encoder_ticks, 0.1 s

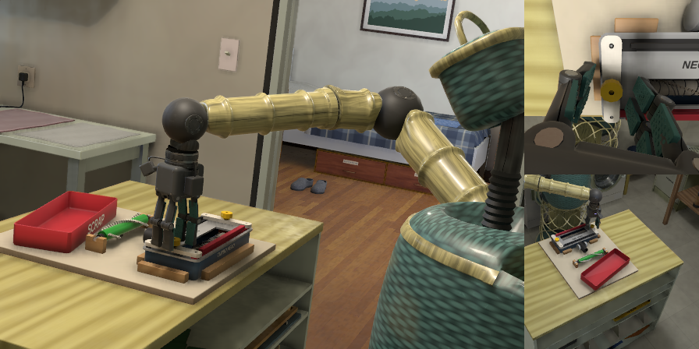R joints 118 17 79 98 -63 -84 -112, 658 121 92, -1 0 -100, 16 -99 0, 51. Torso joints 438. Camera -547 1063 575, 70 -68 -22, -67 -73 11
3389,2241,2943,3166,1326,1092,774,51,438

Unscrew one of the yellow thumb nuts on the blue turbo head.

3420,2234,2903,3166,1357,1121,1059,51,440
